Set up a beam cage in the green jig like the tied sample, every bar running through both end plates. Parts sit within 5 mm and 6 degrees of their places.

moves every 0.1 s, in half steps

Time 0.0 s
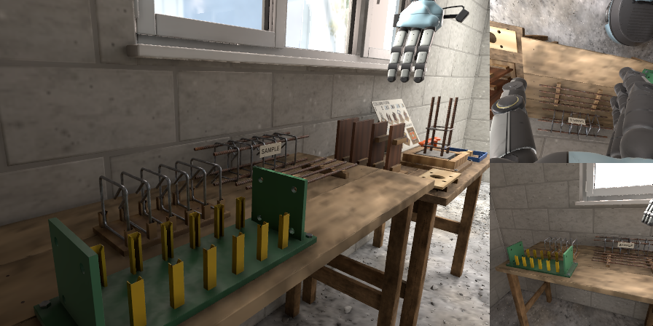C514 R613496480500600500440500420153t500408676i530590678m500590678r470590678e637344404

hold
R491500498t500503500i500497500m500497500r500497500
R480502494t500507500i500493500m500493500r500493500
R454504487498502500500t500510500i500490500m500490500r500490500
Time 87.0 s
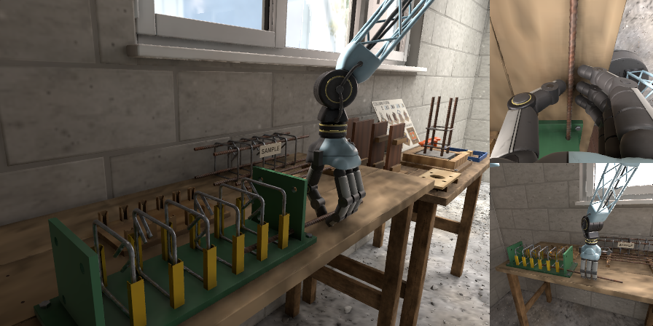C514 R553574432504600496572495430015t500480676i530518678m500518678r470518678e617411424

Rt500505500i500494500m500495500r500495500
Rt500505500i500494500m500495500r500495500
Rt500505500i500494500m500495500r500495500
Rt500499500i500499500m500495500r500495500
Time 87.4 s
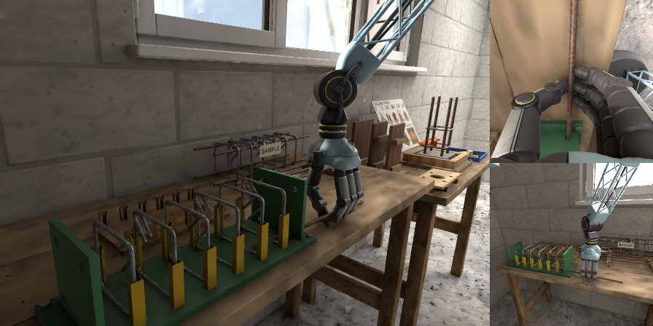C514 R553574432504600496572495430007t500483676i530513679m500513679r470513679e616411424

Rt500504498i500497498m500498499r500498499
R500500500t500511495i500494497m500495498r500495498
Rt500519491i500491496m500493496r500493496
R495498497497500497500t500520491i500490496m500491496r500491496
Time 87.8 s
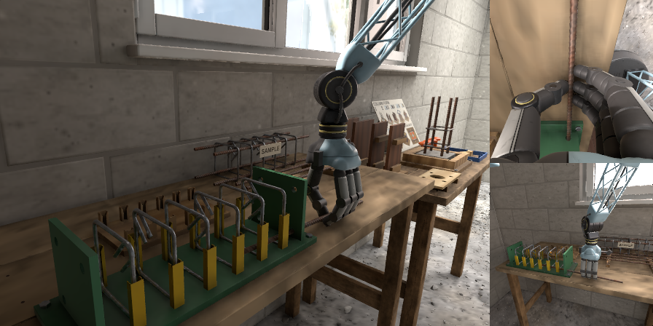C514 R553574432504600496572495430005t500484675i530512678m500512678r470512678e616411424

R490494492492500493500
R481492486487500488500
R471490478484500483500
R463490471482500481500
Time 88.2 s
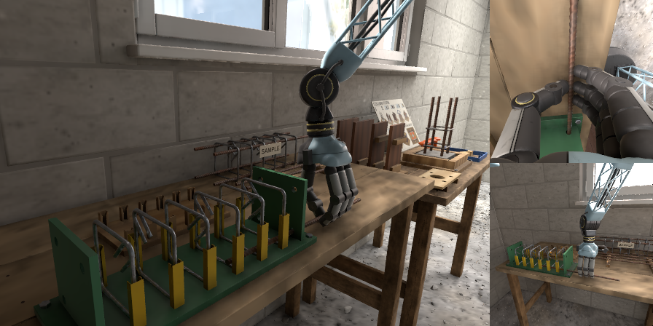C514 R549573428513598488570482431005t500484675i530512678m500512678r470513678e608411427

R456490466480500482500
R454492459480500482500e438526515
R454496459482500483500e437530513
R460498468488498490500
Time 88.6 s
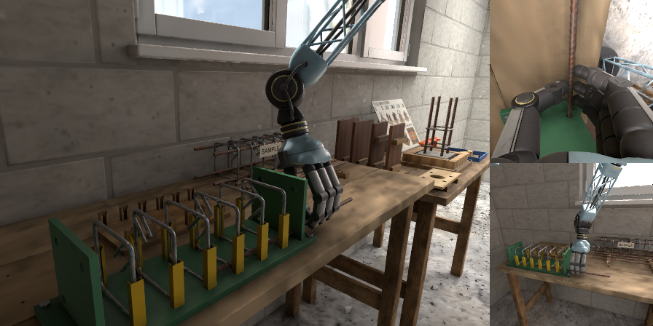C514 R540572420525594476567465435005t500484675i530512678m500512678r470512678e595415431

R473500477492496493500
R487498488
Rt500514494i500493497m500493497r500493497
Rt500505498i500497499m500498499r500498499
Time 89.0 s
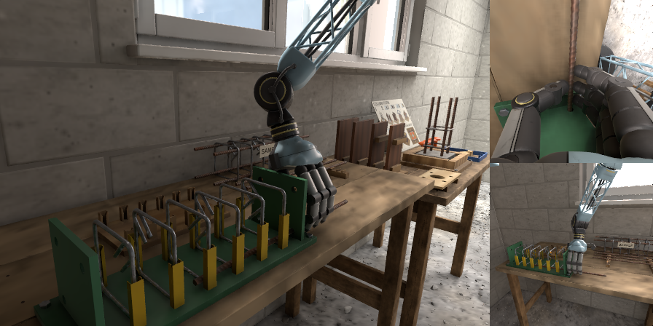C514 R537572418528593474567462436005t500484675i530512678m500512678r470512678e589416432

Rt500499500i500500499m500501500r500501500
Ri500501500
Rm500501500r500501500
Rt500500499i500501500m500501500r500501500
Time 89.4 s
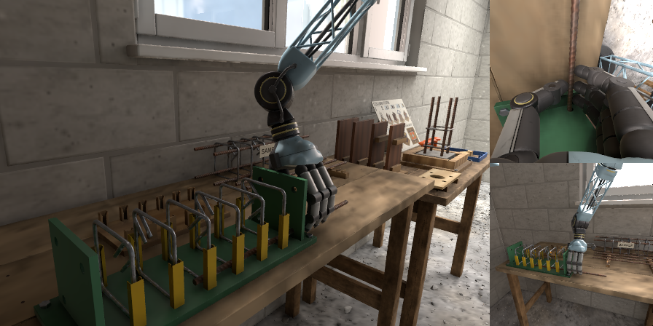C514 R538572418527593474567462437009t500482676i530514678m500514678r470514678e589416432

Rt500498500i500503500m500503500r500503500
Rt500496500i500505500m500504500r500504500
Rt500496500i500503500
Ri500503500m500503500r500504500
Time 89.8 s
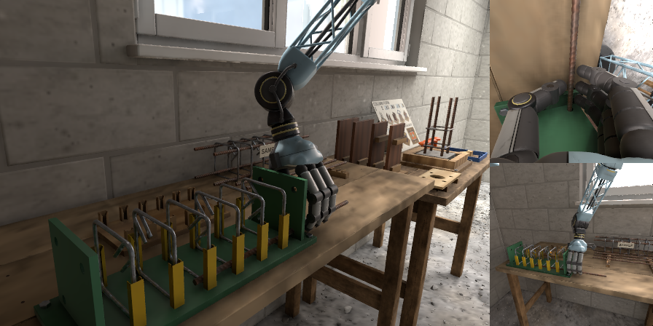C514 R538572418527593474568462437015t500479676i530518678m500517678r470517678e590416432

Rt500499500i500502500m500502500
hold
Rm500501500
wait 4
R500502500
hold
hold
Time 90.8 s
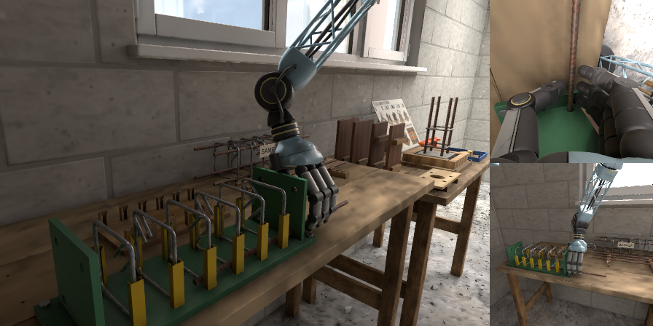C514 R538572418527593474568462437018t500478676i530519678m500519678r470520678e590417432

hold
R510498508503500503500
R523496520506502507500
R542492536511502512500
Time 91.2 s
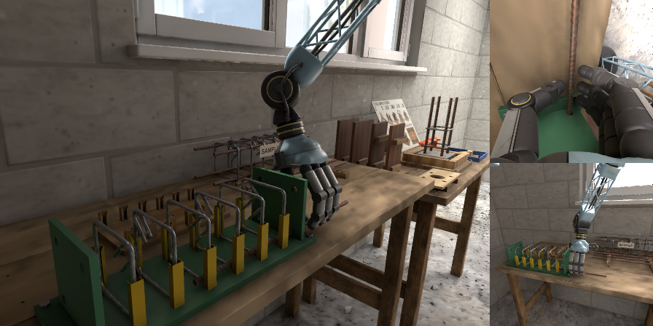C514 R540572421524594476568466435018t500478676i530519678m500519678r470520678e592415431

R557492547516502517500
R570494559523502522500e601464474
R575496564526502527500e615470463
R577498565529500529500
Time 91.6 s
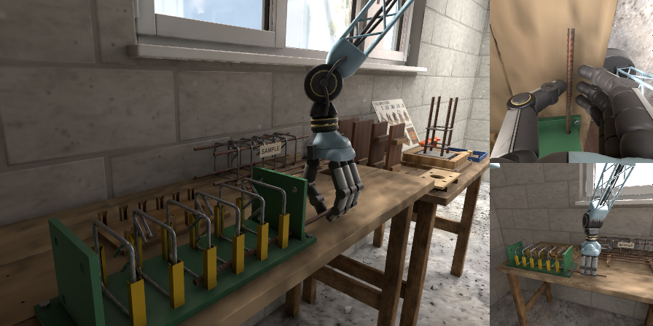C514 R554571434508599491571488431018t500478676i530519678m500519678r470520678e611409426

R578496567529500529500
R577502565529500531500
R578500567529500529500e622512431
R578502567521500522500e592512444
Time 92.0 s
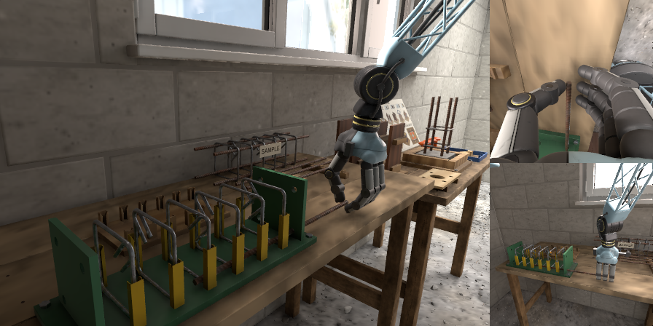C514 R569571448489599510571515431018t500478676i530519678m500519678r470520678e634406415

R569504565513500512500
R550504553507500505500
R530502535
R516500517
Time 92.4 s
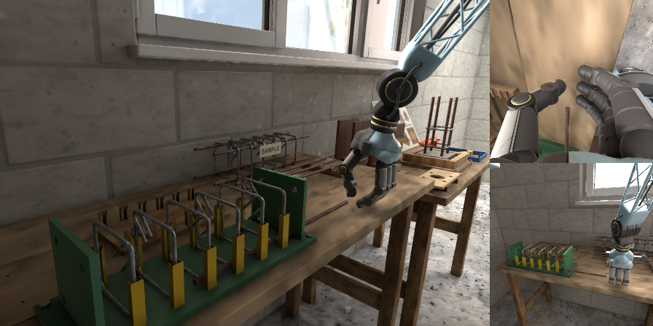C514 R579572457485598514570521432018t500478676i530519678m500519678r470520678e639405412

hold
hold
hold
R490498502
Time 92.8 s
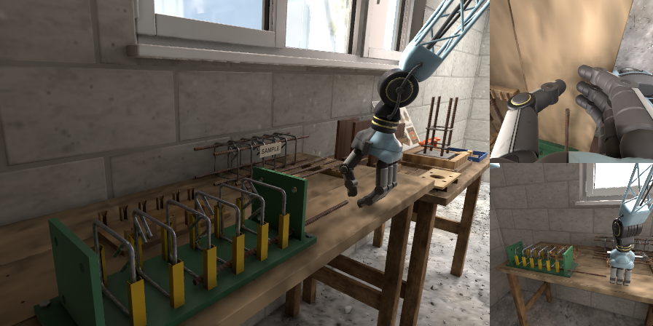C514 R579572458485598515570521432018t500478676i530519678m500519678r470520678e638405412

R481496506
R471494508
R468494505
R470496494
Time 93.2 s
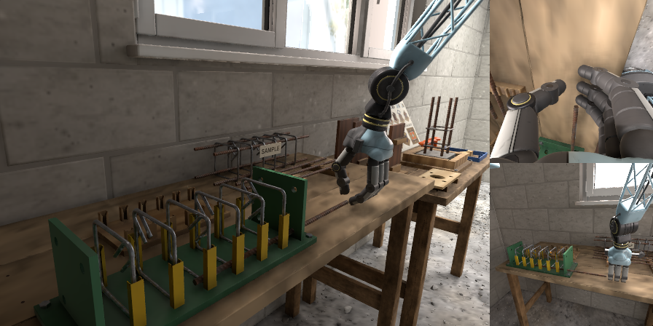C514 R574571459485598515570521432018t500478676i530519678m500519678r470520678e636405414

R472498483
R467500468
R456500456e515524493
R448502448
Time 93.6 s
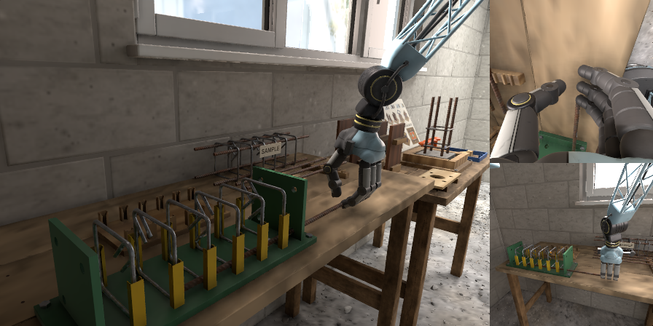C514 R566571452485598515570521432018t500478676i530519678m500519678r470520678e636408414

R446502446
R446502446e510536492
R444502447r500499499
R446502446
